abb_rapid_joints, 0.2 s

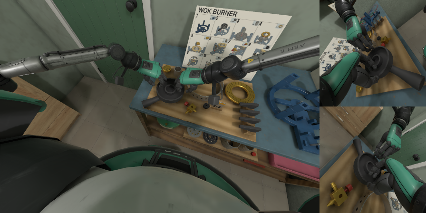R joints 128 24 -147 116 -16 -1 105, 426 -10 101, 21 4 -98, 14 99 7, 20, tips 15 30 124, 24 64 125, 6 65 125, -10 40 66, -21 39 60. L joints 67 67 -78 116 97 -41 -48, 431 124 99, 19 -10 -98, -13 98 -13, 20, tips 15 -29 124, 24 -64 125, 7 -64 125, -10 -40 66, -22 -39 59. Torso joints 276. Base. Head 14 57. Camera 105 17 511, 45 13 -89, 24 -97 -2
T_ROB_R: MoveAbsJ [128.3,24.2,-146.8,116.3,-15.6,-0.6,105.2], vmax, fine, tool0;
T_ROB_R: g_MoveTo 19.7;
T_ROB_R: Set_thumb [15.1,29.5,124.1];
T_ROB_R: Set_index [24.1,63.9,125.3];
T_ROB_R: Set_middle [6.4,64.6,125.3];
T_ROB_R: Set_ring [-9.7,40.1,65.7];
T_ROB_R: Set_little [-21.3,39.2,59.8];
T_ROB_L: MoveAbsJ [66.6,66.7,-78.2,116.4,97.2,-41.0,-48.1], vmax, fine, tool0;
T_ROB_L: g_MoveTo 19.6;
T_ROB_L: Set_thumb [15.2,-29.4,124.4];
T_ROB_L: Set_index [23.7,-63.7,125.1];
T_ROB_L: Set_middle [6.5,-64.3,125.2];
T_ROB_L: Set_ring [-9.6,-40.4,65.8];
T_ROB_L: Set_little [-21.6,-39.0,59.5];
Set_torso [276.0];
Set_base [0.0,0.0,0.0];
Set_head [14.2,57.2];

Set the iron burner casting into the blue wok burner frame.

T_ROB_R: MoveAbsJ [127.5,25.4,-145.6,120.5,15.0,-9.9,78.7], vmax, fine, tool0;
T_ROB_R: g_MoveTo 20.0;
T_ROB_R: Set_thumb [15.0,29.6,124.1];
T_ROB_R: Set_index [24.1,64.0,125.3];
T_ROB_R: Set_middle [6.5,64.6,125.3];
T_ROB_R: Set_ring [-9.7,40.0,65.4];
T_ROB_R: Set_little [-21.1,39.3,59.8];
T_ROB_L: MoveAbsJ [66.0,65.3,-77.2,113.3,102.1,-43.1,-56.1], vmax, fine, tool0;
T_ROB_L: Set_thumb [15.2,-29.5,124.3];
T_ROB_L: Set_index [23.7,-63.8,125.1];
T_ROB_L: Set_middle [6.6,-64.2,125.2];
T_ROB_L: Set_ring [-9.7,-40.6,65.0];
T_ROB_L: Set_little [-21.4,-39.0,59.5];
Set_torso [277.5];
Set_base [0.1,0.2,0.0];
